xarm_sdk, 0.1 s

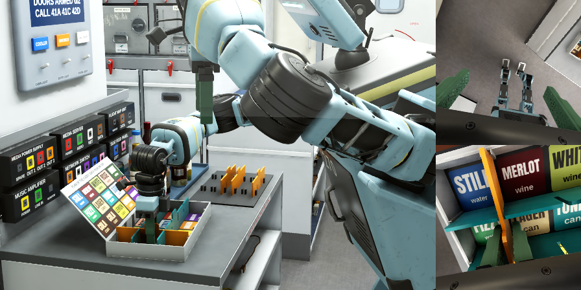R 509 -231 31, 0 -1 -100, -27 -96 0, 13. L 400 163 435, 0 0 -100, 0 -100 0, 110. Base. Camera 471 1219 639, -9 -97 -25, -100 9 0
right.set_servo_cartesian([509.1, -230.7, 31.0, 179.8, -0.2, -15.8])
right.set_gripper_position(103)
left.set_servo_cartesian([400.3, 162.9, 435.1, 179.8, -0.2, 0.2])
left.set_gripper_position(850)
base.move(0.0, 0.0, 0.0)

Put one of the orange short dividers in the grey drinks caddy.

right.set_servo_cartesian([509.2, -230.6, 30.9, 179.7, 0.1, -15.8])
right.set_gripper_position(158)
left.set_servo_cartesian([400.6, 163.2, 435.0, 179.8, -0.2, 0.2])
base.move(-0.1, -0.1, 0.0)
